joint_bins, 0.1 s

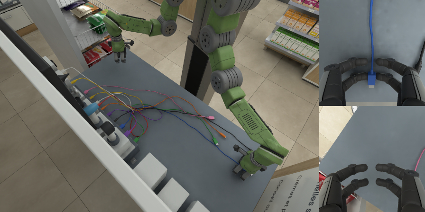R joints 9 -16 12 118 116 152 47, 350 -241 72, 0 0 -100, 50 86 0, 15, tips 19 -16 130, 18 16 130, -18 16 131, -18 -16 131. L joints 79 -6 44 52 145 109 80, 158 612 -3, 0 0 -100, -97 -24 0, 15, tips 18 15 130, 18 -16 130, -18 -16 130, -18 16 130. Torso joints 835. Base. Camera 574 551 821, -28 -44 -85, -85 53 1

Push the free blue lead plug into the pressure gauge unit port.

128 128 128 128 128 128 128 31 128 128 128 128 128 128 128 128 128 128 128 128 128 128 128 128 128 128 128 20 128 127 128 128 128 128 128 127 128 128 129 128 128 128 128 128
